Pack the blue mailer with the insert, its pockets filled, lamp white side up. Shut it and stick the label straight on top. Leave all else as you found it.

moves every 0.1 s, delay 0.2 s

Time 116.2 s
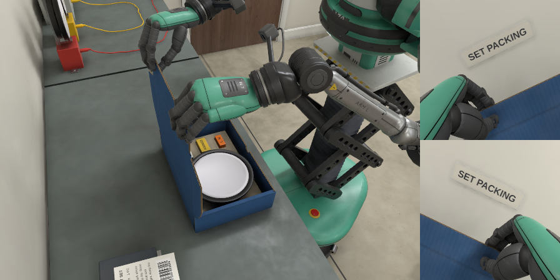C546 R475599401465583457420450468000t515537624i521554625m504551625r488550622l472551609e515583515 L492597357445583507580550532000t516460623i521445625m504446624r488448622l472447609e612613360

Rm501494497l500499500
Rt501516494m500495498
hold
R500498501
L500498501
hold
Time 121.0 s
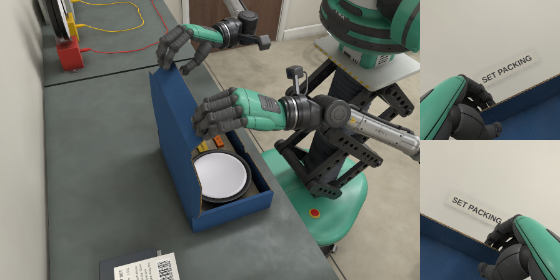C546 R483604405438556445446419478024t515527624i521565625m504566626r487565621l472568609e515594522 L501602360417556497554581521023t515473624i520434625m504434625r487434622l473433609e633626365

R497499509t500493500i500507500m500507500r500507500l500507500 L504499492t499508500i500492500m500492500r500492500l500492500
R494498518500500499500t500490500i500510500m500510500r500510500l500510500 L508498484501500499500t500510500i500490500m500490500r500490500l500490500
R491498526501500497500 L512498476502500497500
R488498530501499494500e500492532 L512498471503501495500
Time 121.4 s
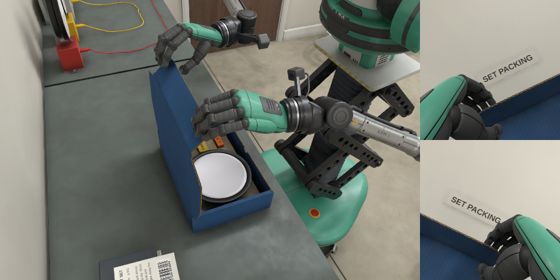C546 R482603407438556445446419478031t515524624i521570625m504570626r487571622l472573609e515594523 L502602358417556497554581521033t515477624i521429625m504429625r487428622l473426610e634625365

R484497530503499488500e501486532 L508497469506502490500
R481496526504498482500e502482528 L504496468510501484500
R481495518505498477500e501479519 L500494470513500480500e488464487
R481495511506497474500 L496495478515501477500
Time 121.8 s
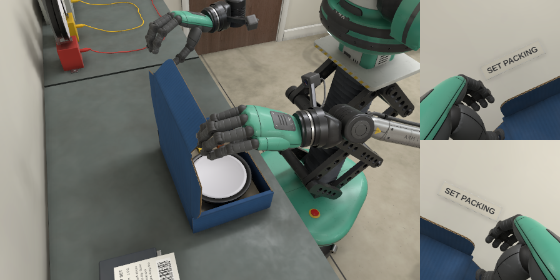C546 R477603419446565447436427476044t515517624i521577625m504577626r487577622l472579609e515591535 L506601347424565502563573526044t515483624i521423625m504423625r487422622l473421609e640610357

R483495504506497472500 L491496486516503476500
R484495501505497472500 L488497489516504477500
R486500498504497472500 L487501492516503477500
R486505496504497472500 L487506495516503477500
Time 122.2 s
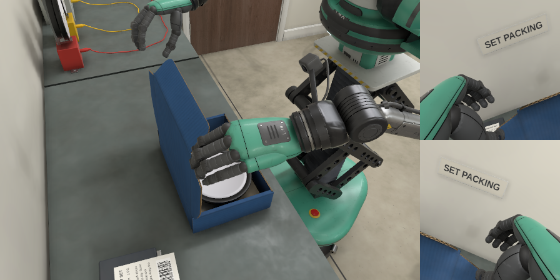C546 R470602423475584451415457469044t515517624i521577625m504577626r487577622l472579609e515583540 L505600338448583519583543536045t515483624i521423625m504423625r487422622l473421609e630601354

R488511494504497475500 L487511498514502479500
R492513492503498479500 L488514500512502483500
R496510494502499487500 L493510500507501489500
hold
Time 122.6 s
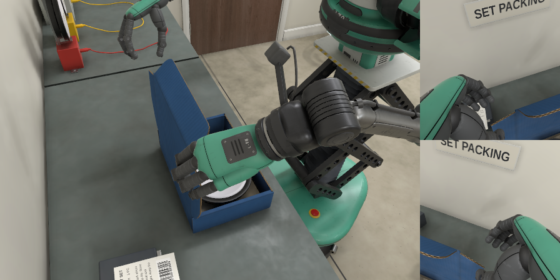C546 R466605422510589455407492464044t515517624i521577625m504577626r487577622l472579609e515579532 L501603337476589540592508537045t515483624i521423625m504423625r487422622l473421609e608597357

hold
hold
hold
hold
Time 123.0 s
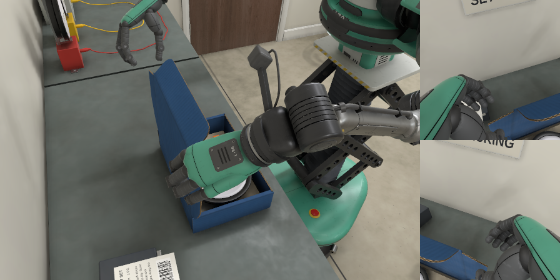C546 R466607420517588456407500463044t515517624i521577625m504577626r487577622l472579609e514580528 L500605338483588544593500537045t515483624i521423625m504423625r487422622l473421609e601594359

R500501500 L499501499
hold
hold
hold
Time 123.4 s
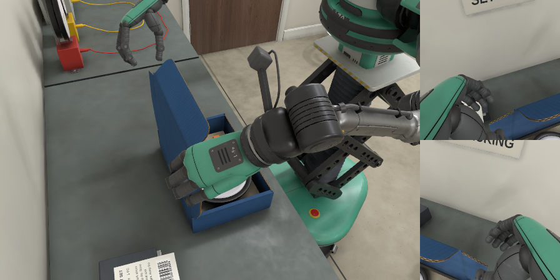C546 R466607420517588456407500463044t515517624i521577625m504577626r487577622l472579609e514580528 L499605337482588543593500537045t515483624i521423625m504423625r487422622l473421609e601594359

R503506497499500501500t500506500i500495500m500494500r500495500l500495500e500500501 L500505503500500502500t500495500i500504500m500505500r500505500l500504500
R506513494499500502500e500502501 L500511505499500503500
R507518492499501503500t500506500i500495500m500494500r500495500l500495500 L499516507499501503500i500504500m500505500r500505500l500504500
R507518492t500504500i500495500m500496500r500495500l500496500 L498516508t500496500i500504500m500505500r500505500l500504500
R505517492i500498500m500499500 L497516508i500504500r500504500l500504500
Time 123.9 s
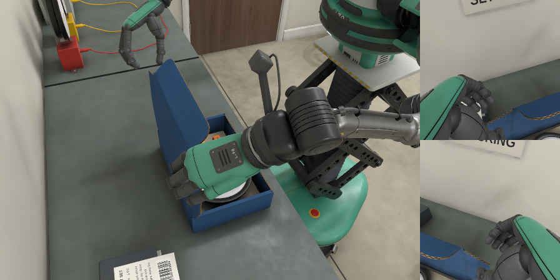C546 R467609419516588456407498463037t515521624i521573625m504572626r487574622l472575609e514581529 L499607338481588543593503537038t515480624i521426625m504427625r487426622l473424609e603596359

R503514493t501508498i500495499m500497499 L497513507t500497500i500504500
R501508496t500501500i500499500m500499500 L498508504t500499500i500501500
Rt500506499i500496499m500497499 Lt500493499i500503499m500502499
R500499500t499497501i500501500m500501500 Lt499500500i500499500m500501500
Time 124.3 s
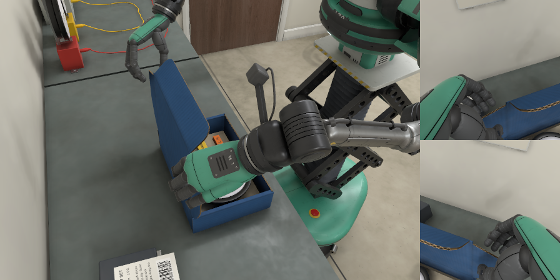C546 R469616416514588455407496464028t515526624i521569625m504569625r487569622l472572609e514583527 L498614341480588543593504536030t516476624i521431625m504432625r487431622l472428609e605600359

Rt500500501i500499500m500497500r500497500l501497500 Lt500495500i500503500m500502500r500506500l500506500
Rt500504501i500494501m500492501r500492500l501491500 Lt500501501i500500501r500502500l500502500
Rt500503500i500497501m500498500r500495500l500494500 Lt500495500i500506500m500507500r500505500l500506500
Rt500507498i500498499m500499499r500495500l500494500 Lt500492500i500510500m500505500r500505500l500506500
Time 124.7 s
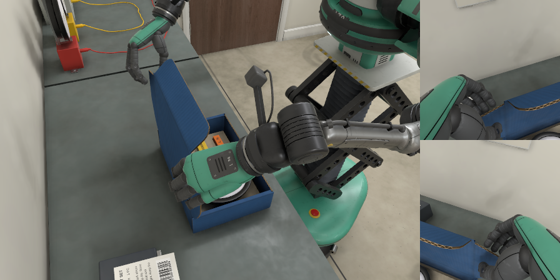C546 R469617416514588455407496464025t515527624i521567625m504568625r487568622l472571609e514584527 L498614342480588543593504536026t515473624i521432625m504433625r487432622l472430609e605600359

Rt500502500i500497500m500497500l500498500 Lt500496500i500505500m500505500
Rt500503500i500495500r500495500l500496500 Lt500497500i500505500m500505500r500505500l500505500
Ri500497500 Lt500499500i500501500m500501500r500504500
Ri500498500 Lt500494498i500504499m500501499
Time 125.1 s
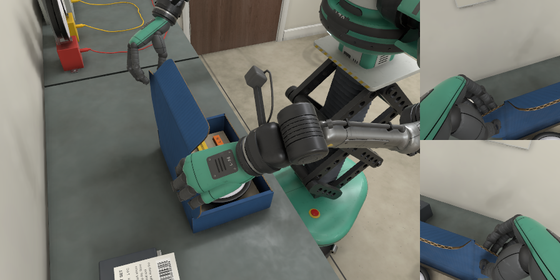C546 R469617416514588455407496464015t515533624i521563625m504563625r487561622l472563609e514584527 L498614341480588543593504536012t515467624i521440625m504439625r487438622l472437610e605600359

Rt500506498i500496499m500497499 Lt500499500i500502500m500501500
Rt500501500i500499500 Lt500499500i500501500m500501500
Rt500502499i500499499m500498499 Lt500494498i499503499m500502499
Rt501507498i499496499m500498499 Lt500500501i500499500m500501500
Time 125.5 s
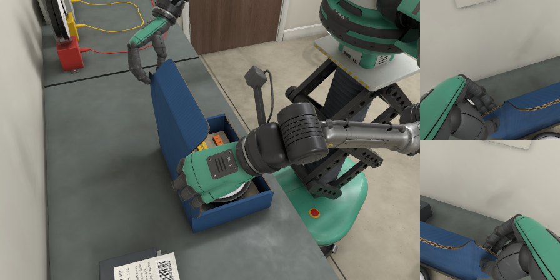C546 R469617416514588455407496464008t515535624i521559625m504559626r487558622l472560609e514584527 L498614341480588543593504536006t515464623i521443625m504441625r487442622l472440610e605600359

Rt500498500i500501500m500501500 Lt500498500i500501500
Rt500504499i500498500m500499500 Lt501494498i500504499m500502500r500503500l500504500
Rt501509497i500496498m500498499r500495500l500495500 Lt502485494i499509497m500505498r500499500l500500499
Rt501514495i499493497m500496498r500501500l500499500 Lt499503501i500498500m500500501r500499500l500499500
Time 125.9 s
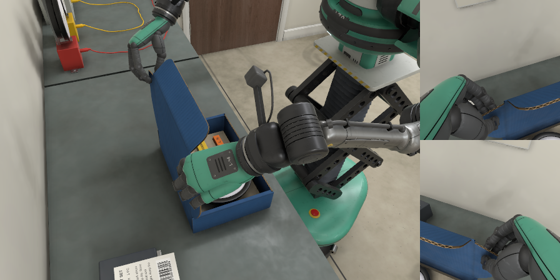C546 R469617416514588455407496464002t516539623i521556624m504556624r487558622l472560609e514584527 L498614341480588543593504536005t515463624i521443625m504442625r487442622l472440610e605600359

Rm500497499r500496500l500496500 Li500497501m500499501
Ri500494498r501497499 Lt499506503m500498501
Rr500497499 Lt500501501i500501501m500503500r500503500l501503500
Ri500493498m501496499r500497499l501498500 Lt500495500i500505500m500506500r500505500l501506500
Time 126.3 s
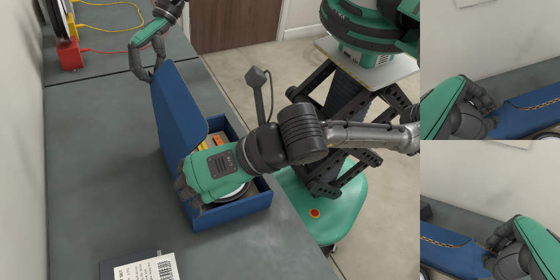C546 R469617415514588455407496464000t515542622i520555624m504556624r487556622l472558609e514584527 L498614341480588543593504536003t515462624i521443625m504443626r487442622l472440609e605600359

Rt501511496r500498499 Lt500493500i500506500r500506500l500506500
Li500505499m500502499r500505500l500505500
Rt501512496i499493498l500499500 L501500501t501494497i500503498m500502498r500505500l500505500
Lt502487494i500506497m501503497r501503499
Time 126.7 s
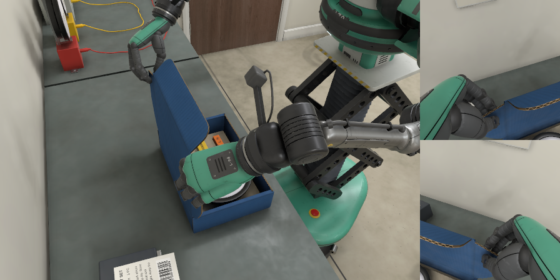C546 R469617416514588455407496464000t515541622i521555624m504555624r487555622l473555610e514584527 L498614341480588543593504536001t515461625i521445626m504446626r487446622l472445610e605600359

Rm500496498 Lt502481491i499510496m501505497r501504498
Rt502513495i500492497l500499500 Lr501504498
Li499510496r500503499
Lt502483493
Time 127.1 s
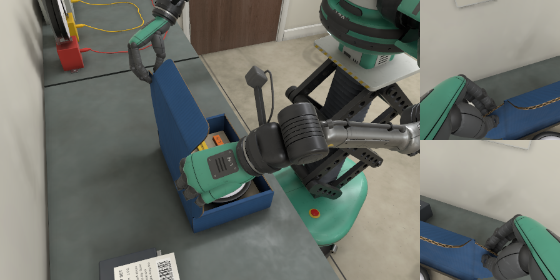C546 R469617416514588455407496464000t515541623i520555625m504555625r487555622l472554610e514584527 L498614342480588543593504536000t515460624i521446625m504447625r487448622l472450610e605600359

hold
Lr501504498
L501498501
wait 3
R502500501500504499500 L501499501500496499500
R503500501501509497500 L502499501501491497500
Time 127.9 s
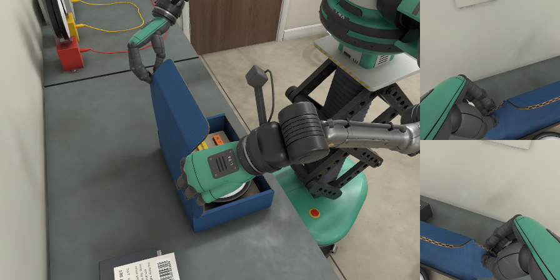C546 R469617416514588455407496464000t516541623i521555625m504555624r487555622l472553610e514584527 L498614342480588543593504536000t515460624i521447625m504447625r487449622l472450610e605600359

R505500501502515494500 L504499502502485494500
R506500501503519492500 L505499503504480493500t502482493i499509497m500503499
R507500500502522490500e501491486 L505498504505477492500
R507501500501523489500 L505499504506477492500
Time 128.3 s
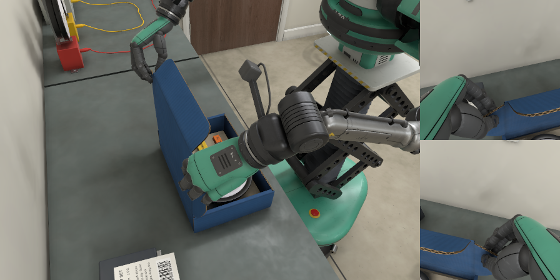C546 R470617416512588454402502479000t516541623i521554625m504555625r487556622l472553610e514583526 L499614342478589541587498550000t515460624i521447625m504447625r487448622l472450610e607600358

R507501500500523489500 L504499505507477493500i500507497
R508501499499523489500 L503499506509477494500e499495499
R508502498498523489500t502514494i500495498m500495498 L503499506509476494500
R508502497497523489500 L503499507510476495500
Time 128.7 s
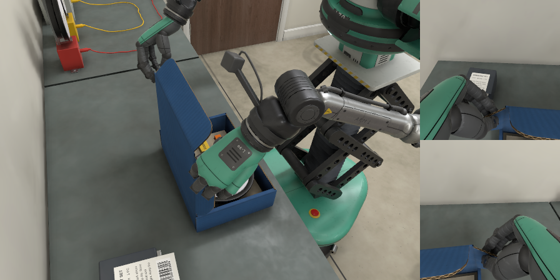C546 R472617416509587452402515511000t515540623i521553624m504556625r487557622l472553610e515580520 L501614343474587541565485574000t514461624i521448625m504446625r487446623l472450610e608599357

R507502497496523489500 L502500508510477496500
R508502496495523490500e502499485 L502500508511477497500
R507503496494523490500e502499487 L501500508511477498500
R507503495493523491500 L501500508512477498500
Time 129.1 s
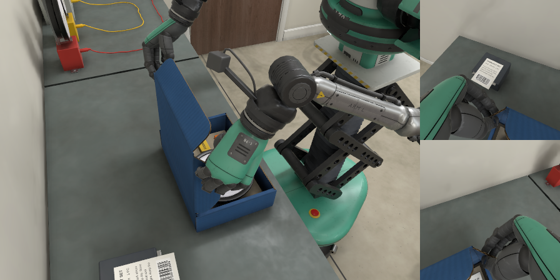C546 R474617416503584445413530540000t515540623i521553624m504556625r487556622l472553610e515580515 L502614345466584542537471588000t514461624i521448625m504446625r487447622l472450610e608598357

R508503496492523492500t503517494r500498500 L501499509512478500500
R510504496491523493500 L503500510511478503500
R514505498488522497500 L508502512510478507500
R519507500487520502500 L513505513509480511500t504479492i499507498r501506497e525510495
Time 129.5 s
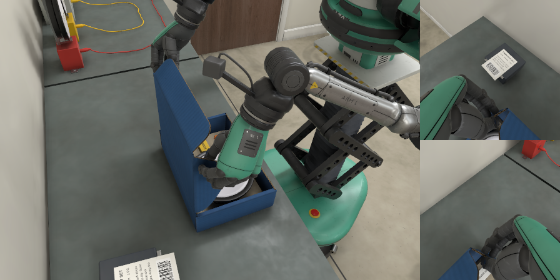C546 R476617414492578438434543562001t515538624i521553624m504556624r487555622l472553610e516580510 L503614348453578541507457590001t514463625i521447625m504445625r487446623l472450610e606599358

R521510502487515505500 L516507513507485514500e536509493
R522512503488510507500i499497499e498524513 L517508512505490515500
R522515505489505510500e503553511 L519509512502495516500
R522517507490502512500e509569511 L520512512499498516500i500505497m500505499r501506497
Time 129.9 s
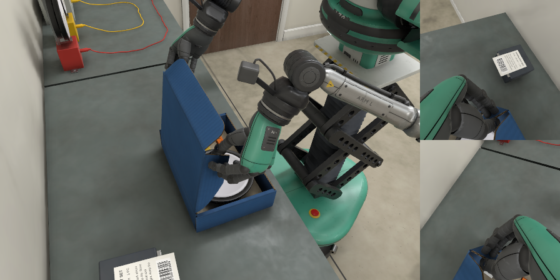C546 R482618415472566431448550569004t515535625i521553624m504557624r487556622l472553610e516583512 L508616351432567531491450586004t514465625i521447626m504444625r487446622l472450610e615602356

R521519509491501514500e515567512 L521514511497501517500
R521522508491500515500m500495499e518559512 L521516511497502517500
R519523508492500515500e521553514 L520518510497502517500
R518525508492500515500e524550515 L518520510496501516500
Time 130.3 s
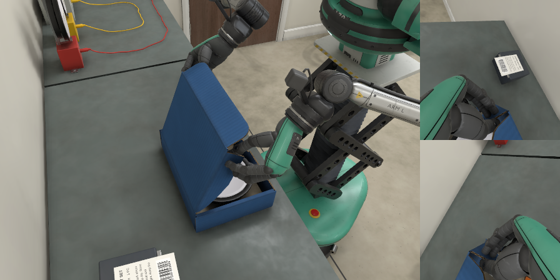C546 R491623418458551425441547565005t515534625i521552624m504557625r487556622l472553610e518605516 L516621355418551526499454589005t514466625i521447625m504443626r487446622l472450610e635602354

R514523506493500512500e523541514 L515518508497502514500t505475491i500505499r501505497
R509519504495499508500t505523492i500499500e518529511 L509514506499502510500
R504514502496499506500e513520509 L505510504500502507500
R503513501497499505500e512516508 L502509507501502506500
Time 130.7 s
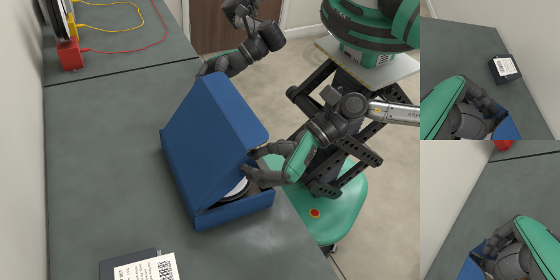C546 R499629420449535421432540562005t514534625i521552624m504557625r487557623l472553610e527624521 L523627358409535523508461592006t514466625i521447625m504443626r487446622l472450610e650594355

R504513501497499504500e512515507 L500508508501503506500e506512504
R505512501497498504500e512515507 L503507504500502505500e511521507
R507515501496498506500t504521491i500496498m500492497r501496498e518521509 L508512501499501507500t507475491m500509497r501504498e518536514
R509521502495498510500e530530512 L511516501497500511500e524552525
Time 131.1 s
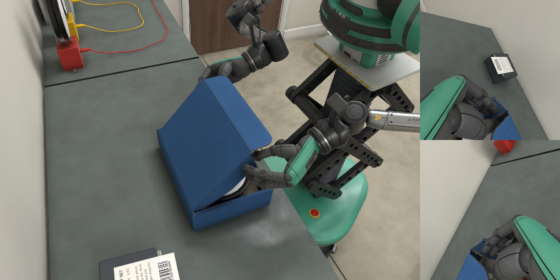C546 R500633421446528420429536561005t515536625i521554625m504559626r487557623l472553610e532630523 L524630360407528524513464592006t514465625i522446626m504442627r487445622l472450610e652594355

R510523502495498511500e537532513 L511519500497500513500e524557533
R508521502496498509500e535527512 L509517499497500511500e519548533
R505515502499497507500e527518511 L506511498496502506500e512529524
R502509502505494505500i499497500r500497499e517510512 L503505497494505500500i499505498m500509496r500503498e508509510
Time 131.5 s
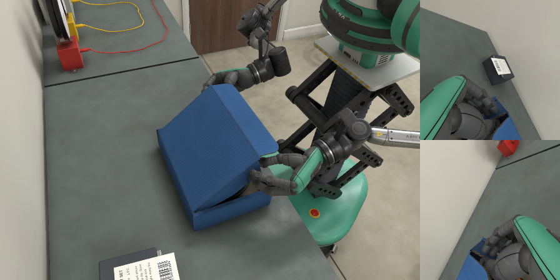C546 R503638422444516419424529558005t516536624i521554624m505559626r487557622l472553610e542641527 L528636361404516523518471594006t514466625i522447625m504442627r488445621l472450610e660613364

R499504503510491504500e509505514 L502501495491508497500e505495499
R498502503511490504500e506503514 L501499495490509496500e503489495
R498503502509492503500 L501499496493507496500e502490495
R499503501e502501507 Lt508475490r501500500e501492496
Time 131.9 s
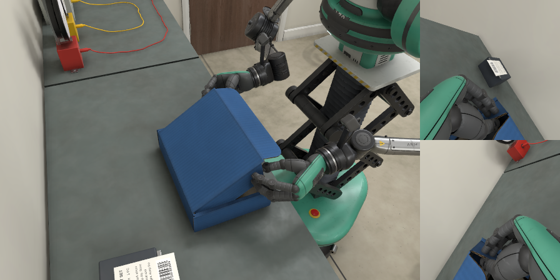C546 R504640423448518416418518554005t515536624i521554625m504559626r487557623l472553610e550646530 L529638360406518528524483595006t514466625i521447625m504442627r487445621l472450610e664620370

hold
L501500496
L501500496500501499500
hold
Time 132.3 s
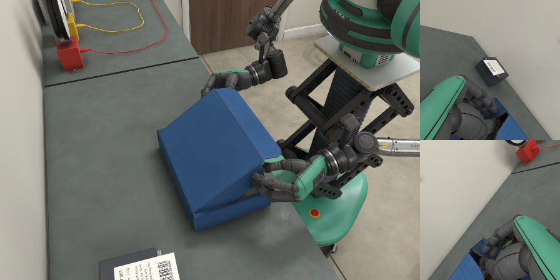C546 R504640423451521415416513552005t517536624i521554625m504558626r487555622l472553610e551647532 L529638360407522530528487595006t515466625i521446625m504443627r488446620l472450610e665618369

hold
R500500500500500500500
Rt502522491r500500501
L501500497
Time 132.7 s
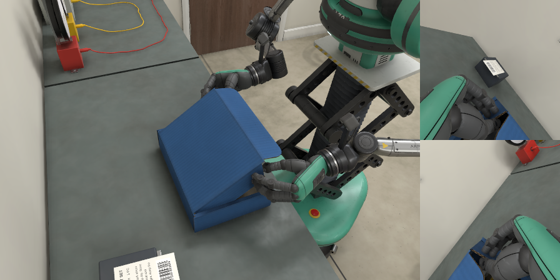C546 R504640423451521415416513552005t517536624i521554625m504558626r487555622l472553610e551647532 L529638360407522530528487595006t515466625i521446625m504443627r488446620l472450610e665618369

hold
R500500500500500500500t501521492i500496498r500498499
hold
hold
hold
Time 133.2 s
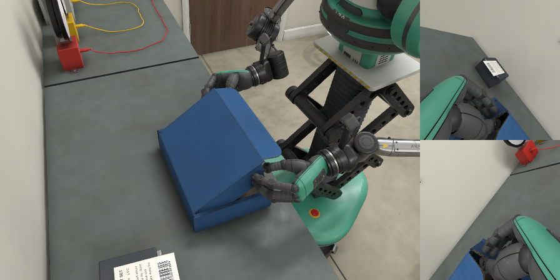C546 R504640423449521416417513554005t516536624i521555625m504558626r487555623l472553610e551647531 L529638360407522530528488595006t516466625i521446625m504443627r488446620l472450610e665618369

hold
R500500500500500500500
hold
hold
hold
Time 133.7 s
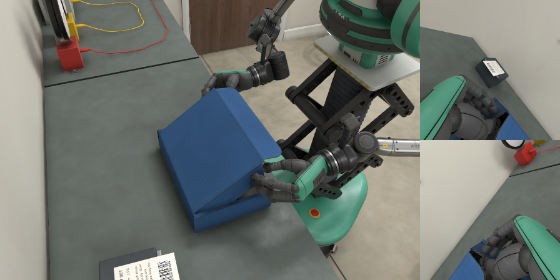C546 R504640423448521417417512555004t516537624i521555625m504558626r487555622l472553610e551647530 L529638360407522530528488595006t516466625i521446625m504443627r488446620l472450610e665618369

Rt501519493i500497499m500493497r501499500
Rt500509497i500498500m500497499r500499500 Lt506474490i499504498r499499501
Rt500499500i500501500m500501500r500501500
Rt500499500l500501500
Rt500499500i500502500m500503500r500503500l500502500
Rt500499499i500503500m500503500r500503500l500503500
Rt500498499i500504500m500504500r500504500l500505500 Lt505475490i500505499m500509496r500501500
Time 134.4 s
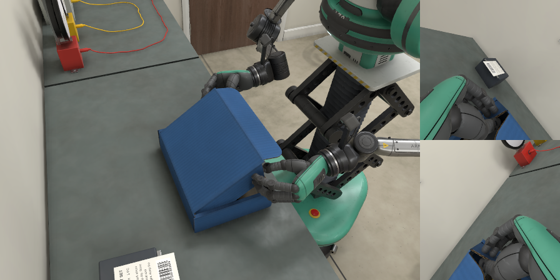C546 R504640423448521417417512555008t516533624i521555625m504558626r487556622l472553609e552647530 L529638360407522530528488595006t516465625i521445625m504442627r487445621l472450610e665618369

Rt500494500i500508501m500507500r500509499l500509500
Rt499494500i500508501r500509499l500511500
Rt499495500l500509500
Rm500501500l500506500
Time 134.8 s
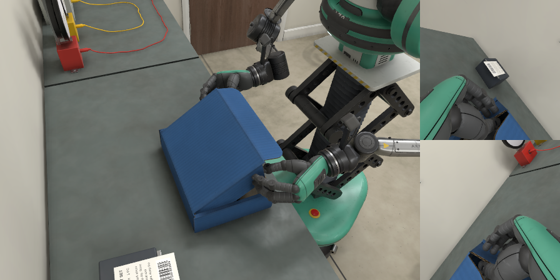C546 R504640423449521417417512554019t516528624i521562625m504564626r487563622l472561610e552647530 L529638360407523530527488595005t516464625i521445626m503442626r487446621l472450610e665618369

Rt499500500
Rt500502501
hold
Rt500502500r500499500
R504500505501496499500
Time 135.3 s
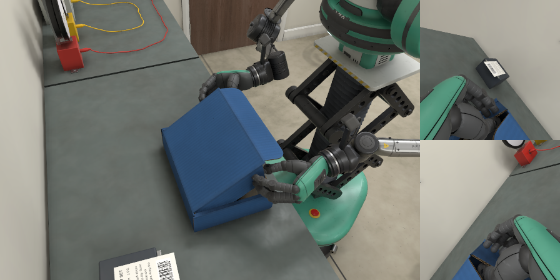C546 R504640423449521417417512554025t515526625i521566626m504567626r487567621l472568610e552647530 L529638359407523530527488595005t516464625i521445626m503442627r487446621l472450610e665618369

R509500512501494498500
R515497524504496499500t500495500i500506500m500505500r500506500l500506500
R518492535508498502500t500493499i500508500m500508500r500508500l500508500e500494532 L500501500501501500500
R514485538516498503500t501497499e492489530
